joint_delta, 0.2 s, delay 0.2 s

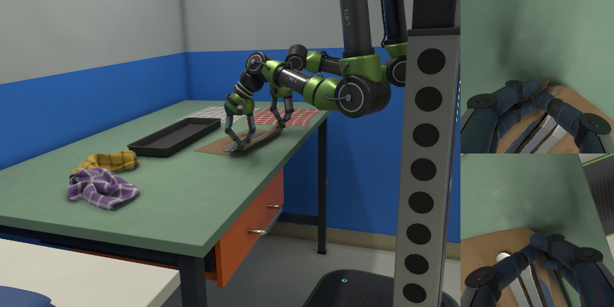R joints -20 -17 122 -22 -72 -145, 398 -148 850, -1 0 -100, -97 24 1, 0, tips 0 -4 145, 12 1 146, -12 9 147. L joints -19 -17 122 -28 -76 -136, 399 161 848, 0 0 -100, 91 42 0, 0, tips 0 5 145, 12 -5 147, -12 -6 146. Torso joints 648. Base. Camera -250 1322 1204, 49 -82 -28, -87 -50 -5

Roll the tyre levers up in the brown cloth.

R511522490507493485500t500515492i500490495m500486494 L509526487506493486500t500475483i500522488m500522488 B500500500
